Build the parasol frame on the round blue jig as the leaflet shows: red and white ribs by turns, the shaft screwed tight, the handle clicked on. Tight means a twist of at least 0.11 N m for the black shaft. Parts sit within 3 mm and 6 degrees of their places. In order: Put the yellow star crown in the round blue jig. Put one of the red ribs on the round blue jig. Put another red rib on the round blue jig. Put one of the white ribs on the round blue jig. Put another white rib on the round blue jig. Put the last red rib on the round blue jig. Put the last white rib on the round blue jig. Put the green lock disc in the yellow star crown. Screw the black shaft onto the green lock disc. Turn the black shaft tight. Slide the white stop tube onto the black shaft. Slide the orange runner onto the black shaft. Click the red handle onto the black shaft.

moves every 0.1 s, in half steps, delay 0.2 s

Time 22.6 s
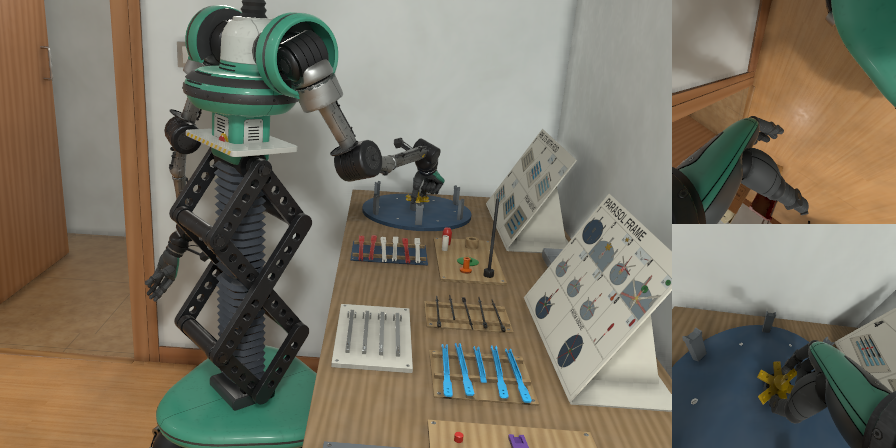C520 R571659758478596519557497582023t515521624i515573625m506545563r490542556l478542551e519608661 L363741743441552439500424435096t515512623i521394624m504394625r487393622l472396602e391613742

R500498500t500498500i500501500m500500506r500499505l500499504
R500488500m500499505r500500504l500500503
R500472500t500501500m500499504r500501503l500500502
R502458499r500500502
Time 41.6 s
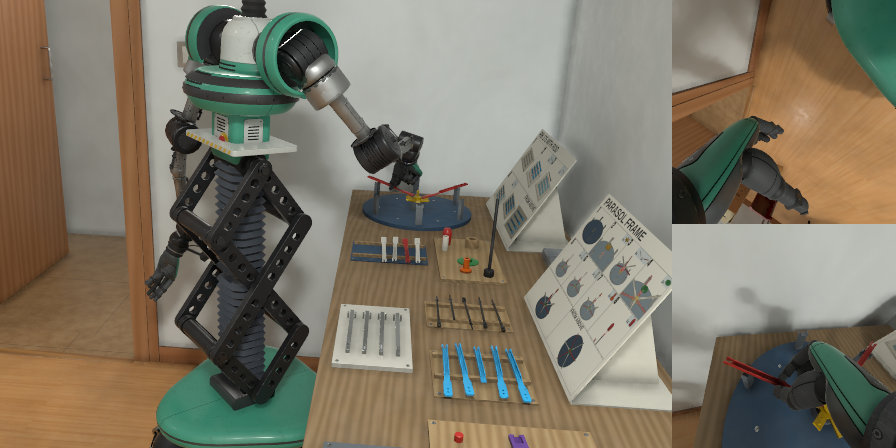C520 R552653771461589523558504582000t515537625i516558625m507545563r490542556l478542551e530601660 L363741743441552439500424435096t515512623i521394624m504394625r487393622l472396602e392613742

R500506500
hold
hold
hold
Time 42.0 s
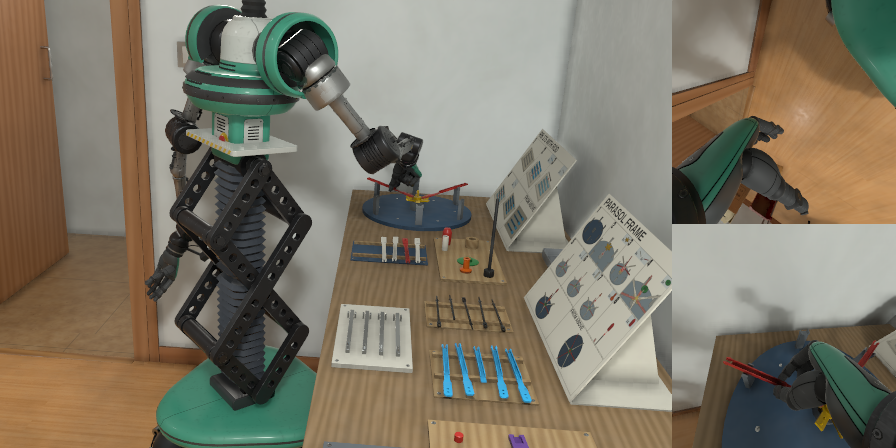C520 R552655771461589523558504582000t515537625i516558625m507545563r490542556l478542551e529601661 L363741743441552439500424435096t515512623i521394624m504394625r487393622l472396602e392613742

Rt501505498i501496499
Rt501500500i500499500
Rt500499500i500501500
Rt500498500i500501500
Rt500498500i500502500
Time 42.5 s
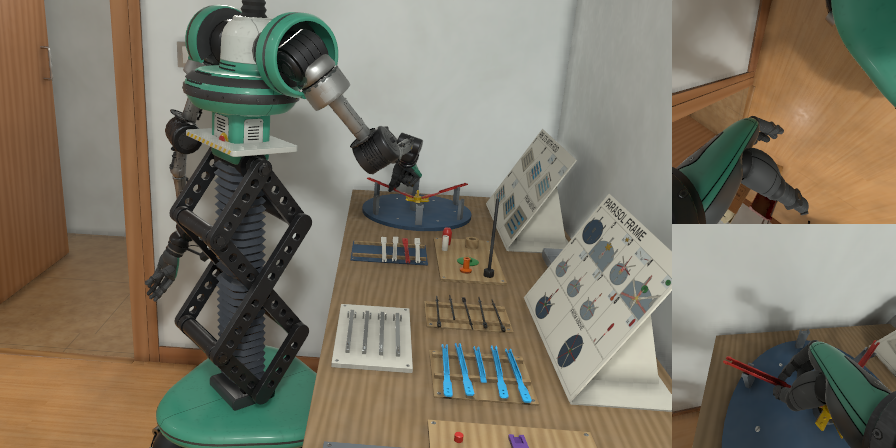C520 R552655771461589523558504582000t515536625i516559626m507545563r490542556l478542551e529601661 L363741743441552439500424435096t515512623i521394624m504394625r487393622l472396602e392613742

Rt500497500i500503500
Rt500496500i499504500m500500501
Rt500496500i499502500m500499505r500498503l500499501
Rm500499504r500498506l501498505
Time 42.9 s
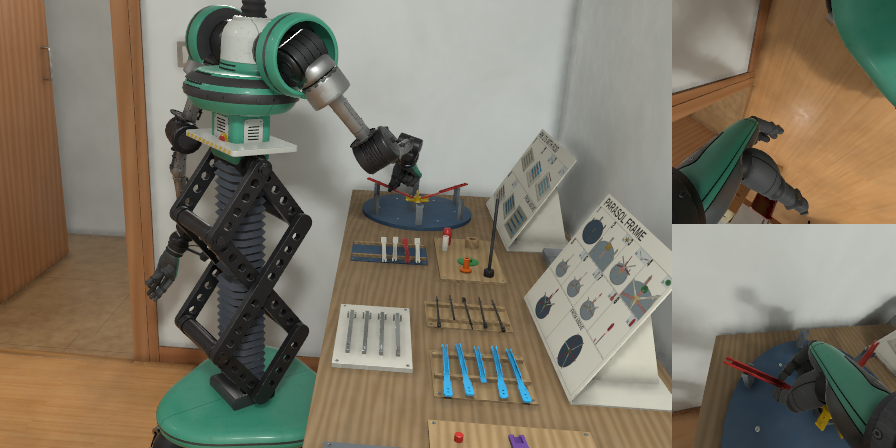C520 R552655771461589523558504582005t515533625i516561625m507545563r490542556l478542551e529601661 L363741743441552439500424435096t515512623i521394624m504394625r487393622l472396602e392613742

Rm499499507r500499505l500498504
R500494500
R500482500m500500505r500500502l501499503
R499468494500496500500t500500499l501499503
